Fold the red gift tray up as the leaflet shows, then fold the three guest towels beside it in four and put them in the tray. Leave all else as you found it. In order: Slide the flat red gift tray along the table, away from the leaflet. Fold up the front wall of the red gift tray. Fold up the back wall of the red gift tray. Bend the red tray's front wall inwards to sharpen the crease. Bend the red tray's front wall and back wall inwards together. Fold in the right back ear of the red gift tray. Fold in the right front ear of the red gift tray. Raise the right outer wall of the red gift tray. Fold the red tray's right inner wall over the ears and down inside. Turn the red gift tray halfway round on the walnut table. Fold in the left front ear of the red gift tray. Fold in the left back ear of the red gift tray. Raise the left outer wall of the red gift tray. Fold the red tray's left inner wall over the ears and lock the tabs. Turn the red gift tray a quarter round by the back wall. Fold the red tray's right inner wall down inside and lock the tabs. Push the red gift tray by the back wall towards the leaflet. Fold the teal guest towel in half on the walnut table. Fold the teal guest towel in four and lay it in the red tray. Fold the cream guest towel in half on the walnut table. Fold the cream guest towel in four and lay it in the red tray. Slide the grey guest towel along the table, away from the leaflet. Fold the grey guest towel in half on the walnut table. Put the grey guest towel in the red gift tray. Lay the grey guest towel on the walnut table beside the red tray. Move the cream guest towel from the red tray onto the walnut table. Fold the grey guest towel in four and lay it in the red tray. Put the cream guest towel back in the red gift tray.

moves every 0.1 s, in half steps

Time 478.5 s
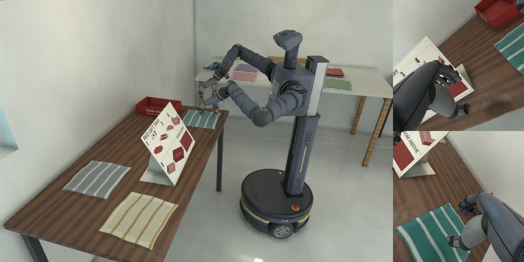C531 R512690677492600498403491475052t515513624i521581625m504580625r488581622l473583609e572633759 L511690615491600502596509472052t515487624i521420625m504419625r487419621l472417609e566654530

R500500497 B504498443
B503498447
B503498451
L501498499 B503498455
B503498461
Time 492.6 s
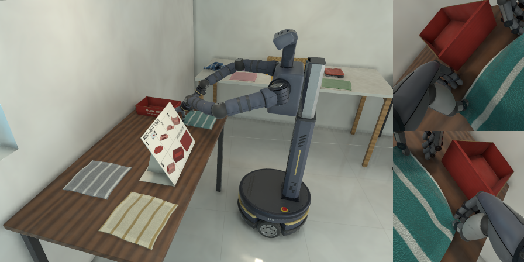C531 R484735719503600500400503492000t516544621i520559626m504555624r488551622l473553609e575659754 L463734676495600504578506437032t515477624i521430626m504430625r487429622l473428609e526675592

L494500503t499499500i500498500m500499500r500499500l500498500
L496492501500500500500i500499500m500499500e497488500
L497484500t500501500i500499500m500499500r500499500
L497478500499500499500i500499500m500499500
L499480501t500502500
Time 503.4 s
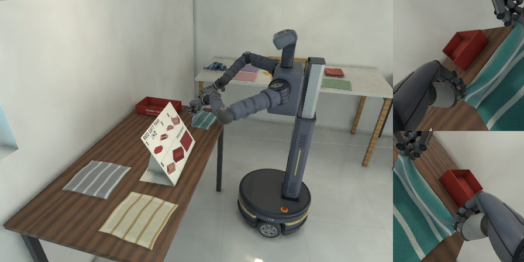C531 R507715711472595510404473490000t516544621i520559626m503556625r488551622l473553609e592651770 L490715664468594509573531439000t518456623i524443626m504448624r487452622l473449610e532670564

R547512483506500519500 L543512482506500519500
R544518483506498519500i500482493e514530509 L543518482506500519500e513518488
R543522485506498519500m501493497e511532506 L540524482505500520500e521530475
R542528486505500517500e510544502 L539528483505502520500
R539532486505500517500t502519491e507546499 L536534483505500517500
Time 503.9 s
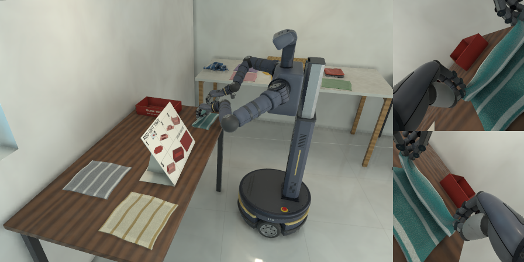C531 R519719707456589515410457488000t516544621i520559626m504556625r488551622l473553609e596661772 L501719660452586515566547441000t518456623i524443626m504448625r487452622l473449610e537678557

R534536487505500517500e504546496 L532536487505500514500
R529532490504500513500e504540496 L524534491504500510500
R523530492e500526494 L517528492
R519528494e502522496 L514528492
R512526495e502520496 L512526495499500501500
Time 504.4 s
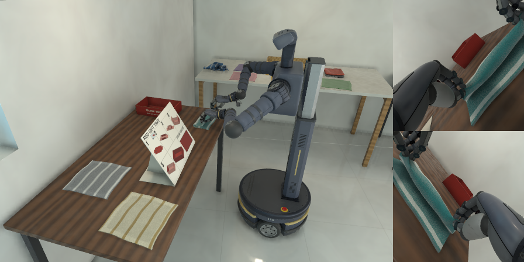C531 R526727705448584517415450487000t516545621i520559626m504556625r488551622l473553609e597670771 L507728657445582517562553442000t518456623i524443626m504448625r487452622l473449610e542685555

R509526497e500514497 L509524497
R506520497 L504518499
hold
L501502499
hold
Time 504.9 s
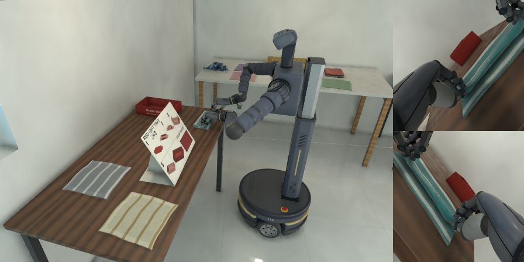C531 R527731704448584517414450487000t516545621i520559626m504556625r488551622l473553609e597673771 L508731657445582517562553442000t518456623i524443626m504448625r487452622l473449610e543687555

hold
hold
hold
R500500503
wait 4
Rt501512495i500486495m501495497r499502500l500502500 Lt499485493i496513494m501503498r500497500l499498500
Rt500500501i501493498m500499499r499505500l500505500 Lt498498499i497506498m500498500r500493500l499493500
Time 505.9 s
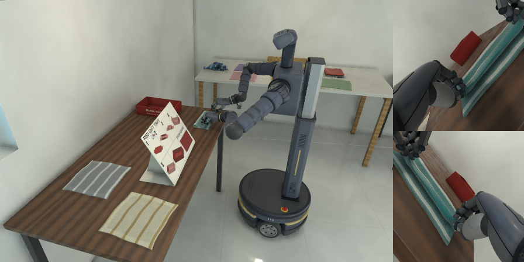C531 R527731704448584517414450487000t516545621i520559626m504556625r488551622l473553609e597672771 L508731657445582517562553442000t518456623i523443626m504448625r487451622l473449610e543687555

Rt499493503i501497499m500501500r500506500l500506500 Lt497507502i498501499m500495501r500492500l498491500
Rt498492503i500497499 Lt498509502r500493500l500495500
Rt498492502i499497499 Lt498508502m500496501l501497500
R503498500t499492501i499501500m500503500r500504500l500503500 Lt499507500i499498499m500496500r500496500l501496500
Rt500496500i500502500r500503500l500503500 L503498500t500503500m500497500
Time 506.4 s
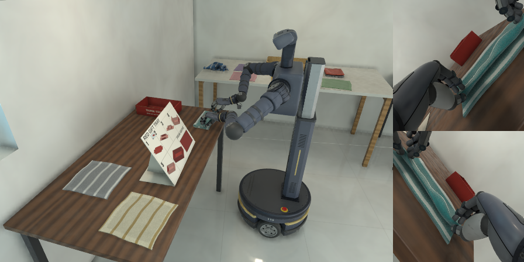C531 R527731704448584517414450487008t515535625i521557625m504557625r488558622l472560609e597672771 L508731657445582517562553442008t515465625i521443625m504442626r487442622l472440610e543687555

R504498499t500497499i500505500m500504500r500505500l500505500 L504498499t500503500i500496500m500497500r500496500l500496500
R506498497m500503500 L506498497t500502500i500496501m500497500r500497500l500497500
R506496497t500497500i500505500m500504500r500504500l500504500 L506496497t500504500i500495501m500496500r500495500l500495500
R506496497t500497500i500504500m500504500r500503500l500504500 L507496499t500504500i500496500m500496500
R506494497t500495500i500505500m500505500r500505500l500505500 L507494499i500496500m500497500r500497500l500497500
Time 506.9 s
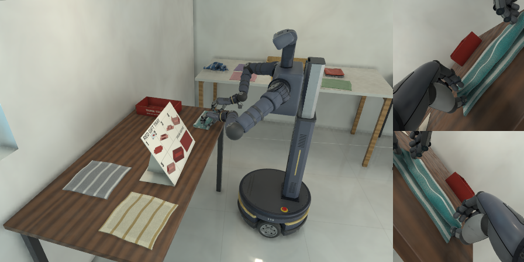C531 R528730704448584517414450487018t515530624i521564625m504563625r488564622l472566609e597672771 L509731656445582517562553442019t515470625i521437626m504436626r487436622l472433610e543687555

R509494497m500504500 L509494497t500504500i500496500m500496500r500496500l500497500
R511490498t500495500i500504500m500504500r500504500l500504500 L510492496i500496500l500497500
R513488496t501496500i500504500m500504500r500504500l500504500 L513488496t500505500i500496500m500495500r500495500l500495500
R513486496t501495500i500505500m500505500r500505500l500505500 L513486496i500497500m500497500
R513484496t500496500i500504500l500504500 L513484496t500505500i500495500m500495500r500496500l500495500
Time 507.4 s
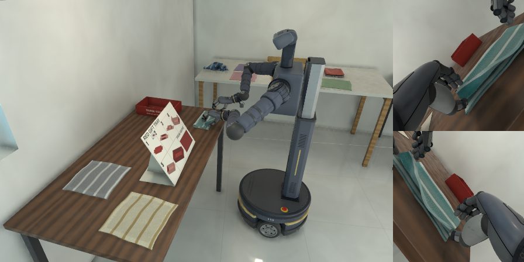C531 R531728703448584517414450487031t515524624i521570625m504570625r488571622l472573609e598672772 L512728656445582517562553442030t515475625i521431626m504430626r487430622l472428610e543687554

R513480496t500495500i500504500m500505500r500504500l500504500 L514480495i500497500m500497500
R514472495t500496500i500503500r500504500l500503500 L514470495t501505500i500495500m500495500r500495500l500495500
R517464495t500495500i500504500m500505500r500505500l500504500e500482503 L514462495m500497500r500497500
R517458495i500504500l500504500e498476504 L517458495t500505500i500495500m500495500r500495500l500495500
R514458495e501478507 L517460495
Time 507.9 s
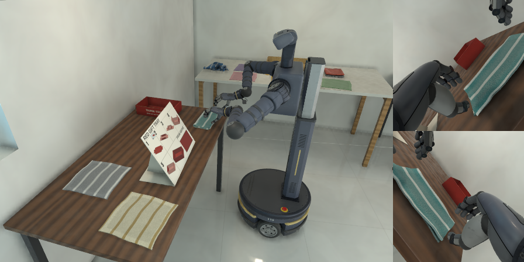C531 R535720702448584517414450487044t515517624i521576625m504577625r488577622l472579609e599668773 L516720654445582517562553442042t515481625i521424626m504424626r487424622l472422610e543684552

R509474497e500488500 L510474496
Lt500501500
R500500500
hold
hold
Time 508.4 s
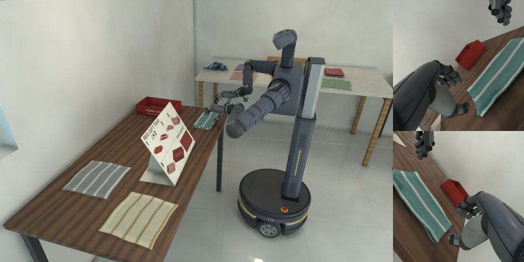C531 R536716702448584517414450487046t515517624i521578625m504578625r488578622l472580609e599667773 L518717654445582517562553442047t515484625i521422626m504422626r487422622l472420610e543683552

R499500499500498500500t500499500r500501500 L500498497501502499500
R489500497500488494500t500498500i500501500m500501500r500502500l500501500 L495488483502504493500
R480498496498480489500t500497500i500503500m500503500r500503500l500503500 L489478464505508487500
R476498495498474486500 L488474454505510485500
R476498492496472484500t500497500i500503500m500503500r500502500l500503500 L488474451506510483500
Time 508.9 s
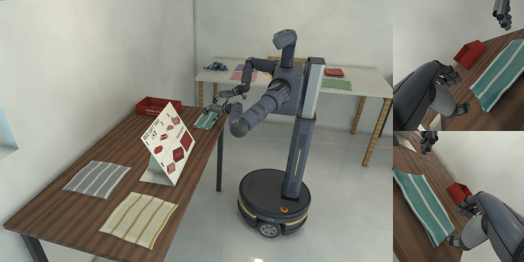C531 R533717700453587510414456476051t515514624i521580625m504580625r488581622l472583609e601662776 L516713648452585521563550440047t515484625i521422626m504422626r487422622l472419610e548675542

R473498492496472484500 L489474453505510482500
R473498492496474484500t500497500i500502500m500502500r500502500l500502500e499458501 L488474454505510482500
R475500491498474486500 L488474454505510485500
R476498489498472486500t500498500i500502500m500502500r500503500l501502500 L487476457505510485500
R478500488496472484500 L494484473
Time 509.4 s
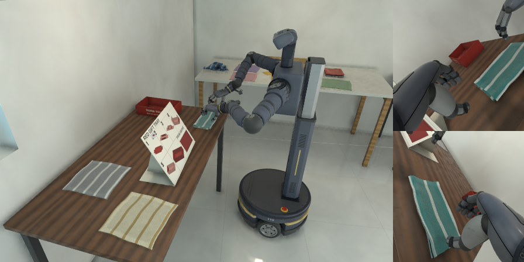C531 R527717697465594498417467455057t515511624i521583625m504583625r488583622l472586609e601651776 L514707636469590529564543436047t515484625i521422626m504422626r487422622l472419610e561662528

R475498488495474486500t500498500i500503500m500503500r500503500l500502500 L496492490
R475500488495474486500i500502500
R476500486496472484500t500497500i500503500m500503500r500502500l500501500 L499500501500500500500
R477500484498472486500l500501500
R475500485498474486500t500497500i500502500m501502500r500502500l501500500
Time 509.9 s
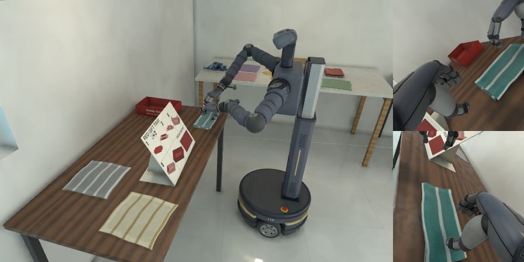C531 R521717693480597487427477436063t515508624i521586625m503586625r488586622l472588609e592634767 L513705635470591530564542436047t515484625i521422626m504422626r487422622l472419610e562661527

R474502483502474487500l501500500
R471504481506472492500t500497500i500502500m500502500r500503500l500503500e444438407
R474512475510472493500i500502500m500502500e452476425
R477522475512472492500t501497500i500503500m500503500r500503500l500502500e454502439
R475526474510472493500l500502500e457514447
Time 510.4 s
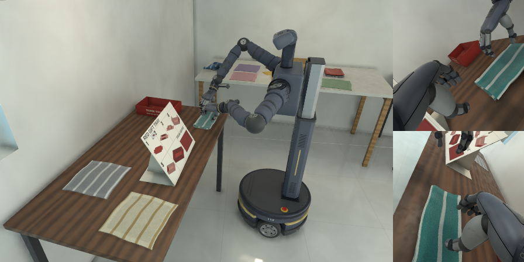C531 R514719688492599490444487418069t515504624i521589625m504589625r487590622l472591608e578621745 L513706635470591530564542436047t515484625i521422626m504422626r487422622l472419610e562661527

R477530475510472493500t500498500i500503500m500503500r500502500l500502499e459524453 L500500500
R484530480512472492500e465526456
R489528485510474493500t500499500i500501500e472526464
R493526493507482496500e481528482
R497524497
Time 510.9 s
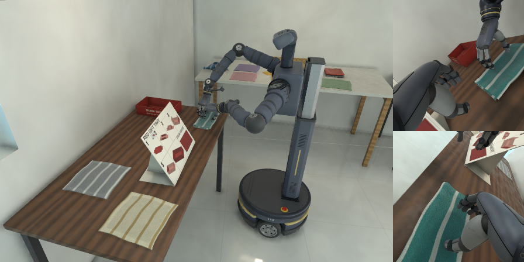C531 R510727683499600498464498407074t515502624i521592625m504592625r487592622l472593608e569628735 L513706634470591530564542436047t515484625i521422626m504422626r487422622l472419610e562661527

R500524500500498500500
R500522500
R500520500e498522510
R500516500e498524513
R500514500
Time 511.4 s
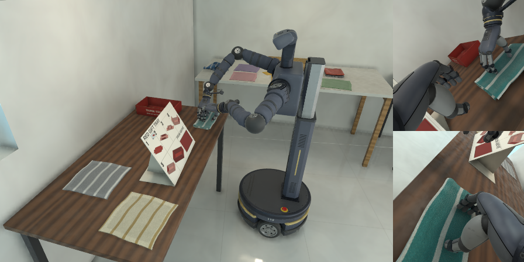C531 R510733683499600498465498406074t515502624i521592625m504592625r487592622l472593607e568634737 L513706634470591530564542436047t515484625i521422626m504422626r487422622l472419610e562661527

R500510500
R500510500e501512507
R500510500e501514510
hold
hold
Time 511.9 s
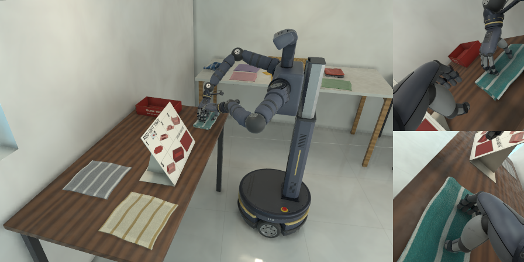C531 R510734683499600498465498406074t515502624i521591625m504591625r487592622l472593607e568636738 L513705635470591530564543436047t515484625i521422626m504422626r487422622l472419610e562661527

Rt500500501m500500501
hold
R501508501
hold
Rm499501500
L497502503
Ri499501500
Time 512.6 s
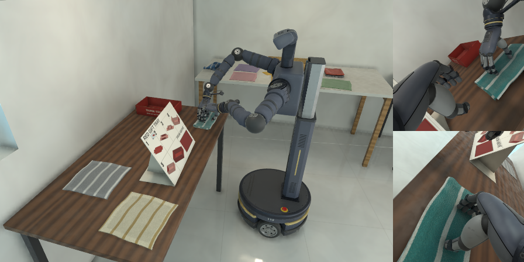C531 R510734683499600498465498406074t515502625i521591625m504591625r487592622l472593607e568636738 L513706635470591530564542436047t515484625i521422626m504422626r487422622l472419610e562661527

hold
Rt500499499
Ri500499500r500498500l500498501
Rt500508500i500494500m500497500r500494500l500494502
Rt501519500i500488500m501493499r500493500l500493502
Rt502530498i500483500m501490499r500494500
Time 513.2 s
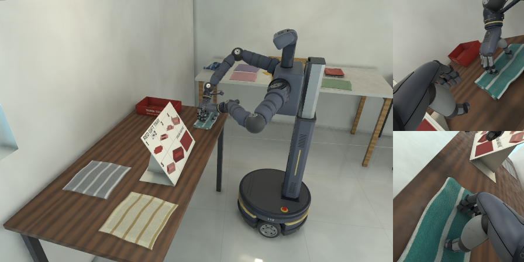C531 R510734683499600498465498406067t515506624i520587625m504589625r487587622l472588609e568636738 L513706635470591530564542436047t515484625i521422626m504422626r487422622l472419610e562661527

Rt502528497i500485499m500490499r500495500l500496500
Rt501519497i500487499m500490500r500491500l500492500
Rt500506499i500490499m500490500r500488500l500488500
Rt499499500m500492500r500488500l500488500
Rt499496501m500494501r500491500l500491500
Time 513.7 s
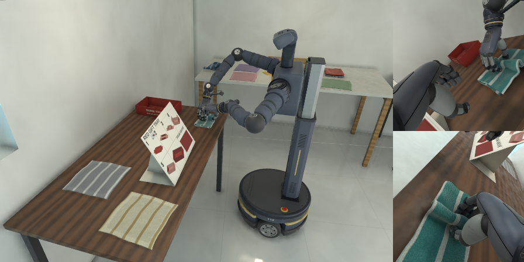C531 R510734683499600498465498406026t516531622i520571625m504573624r487573622l472574610e568636738 L513706635470591530564542436047t515484625i521422626m504422626r487422622l472419610e562661527

Rt499495501i500499500m500498501r500496500l500497500
Rt499489502i500505501m500505501r500505500l500505500
Rt499483502i501511501m500510501r500512500l501510500 L500500500
Rt500483502i501513501m500512501r500513500l501513500
Rt500484501i500512500m500510501r500510500l500510499
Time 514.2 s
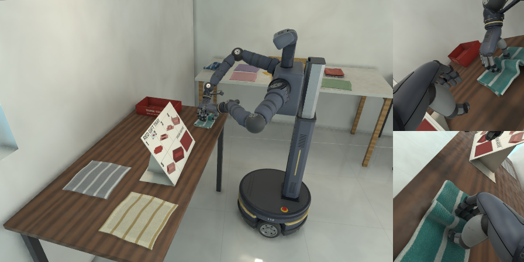C531 R510734683499600498465498406045t515519624i521578625m504579625r487579622l473580610e568636738 L513706635470591530564542436047t515484625i521422626m504422626r487422622l472419610e562661527

Rt500487500i500509500m500508500
Rt500488500i500507500
Rm500504500
Rt501500500i500501500m500502500r500497500l500496500
Rt501515499i500494500m500497500r500495500
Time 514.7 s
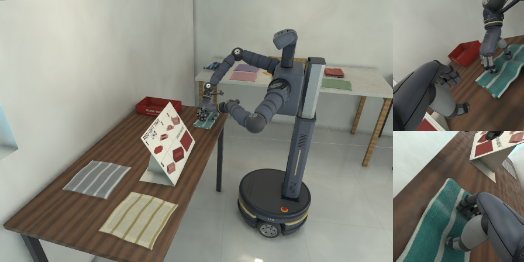C531 R510734683499600498465498406063t515508624i521586625m504586625r487584622l472585609e568636738 L513706635470591530564542436047t515484625i521422626m504422626r487422622l472419610e562661527

Rt502526497i500487500m500493500
Rt502534494i500483499m500491499
Rt502527494i500485498m500491499r500497499l500497500
Rt501512497i500489498m500492499r500493500l500493500
Rt500499501i500493499m500494500r500491500l500491500
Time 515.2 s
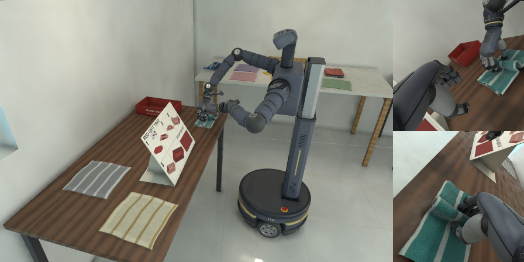C531 R510734683499600498465498406018t517541619i521572625m504575624r487577621l472579609e568636738 L513706635470591530564542436047t515484625i521422626m504422626r487422622l472419610e562661527

Rt499494503i500496500m500496501r500492500l500492500
Rt499493503i500498500m500498501r500496500l500496500
Rt499488503i500502501m500501501r500502500l500502500
Rt499483503i500506501m500504501r500507500l500507500
Rt499482502i500507501m500505501r500508500l500508500
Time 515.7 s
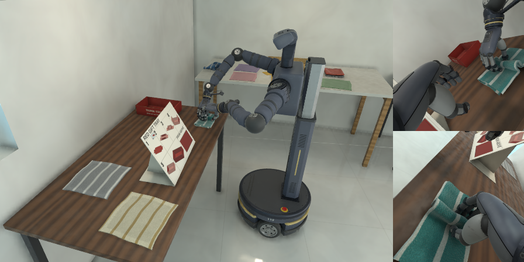C531 R510734683499600498465498406027t515530623i521571625m504573625r487573622l472575609e568636738 L513706635470591530564542436047t515484625i521422626m504422626r487422622l472419610e562661527

Rt499484502i500508501m500505501r500505500
Rt500486501i500506500m500505501
Rt500488501i500505500
Rt500490500i500504500
hold
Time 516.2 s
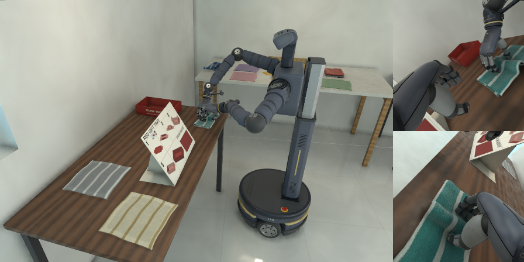C531 R510734683499600498465498406048t515515624i521578625m504578625r487577622l472580609e568636738 L513706635470591530564542436047t515484625i521422626m504422626r487422622l472419610e562661527

hold
Rt501499500i500501500m500501500r500498500l500497500
Rt501509500i500496500m500498500r500495500l500495500
Rt501518498i500492499m500496499
Rt502527495i500487498m500493499
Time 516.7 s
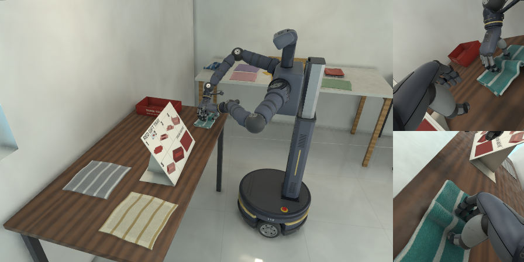C531 R510734683499600498465498406037t515522624i521574625m504576625r487573622l472575609e568636738 L513706635470591530564542436047t515484625i521422626m504422626r487422622l472419610e562661527

Rt502528493i500486497m500491498r500497500l501497500
Ri499487498m500491499r500495500l501495500
Rt500505499i500493499r500494500l500493500
Rt500498502i500496500m500496501r500494500l500494500
Rt500497502i500497500m500498501r500497500l500497500
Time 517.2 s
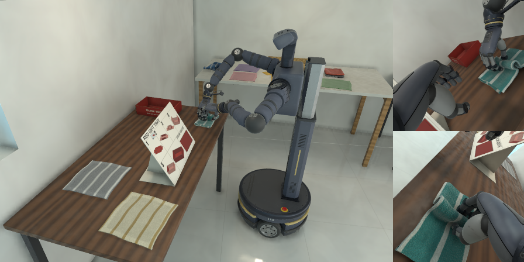C531 R510734683499600498465498406014t516537621i521566624m504567624r487566622l472568609e568636738 L513706635470591530564542436047t515484625i521422626m504422626r487422622l472419610e562661527

Rt499493503i500501501m500501501r500501500l500501500
Rt499488503i500504501m500503501r500505500l500505500
Rt499487503i500506501m500504501r500506500l500506500
Rt499487502i500506501m500504501
Rt499489501i500506501m500504501
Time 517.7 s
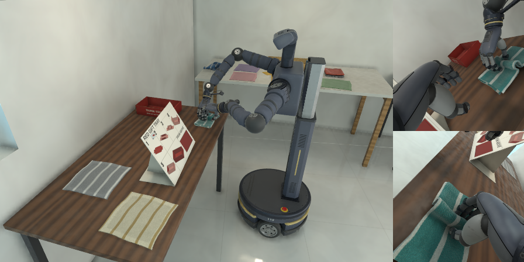C531 R510734683499600498465498406028t515527624i521569625m504570625r487571622l472573609e568636738 L513706635470591530564542436047t515484625i521422626m504422626r487422622l472419610e562661527

Rt500490501
Rt500491501
Rt500501500i500499500m500500501r500494500l500494500
Rt501511498i500495499m500498499
Rt502520496i500490498m500495499
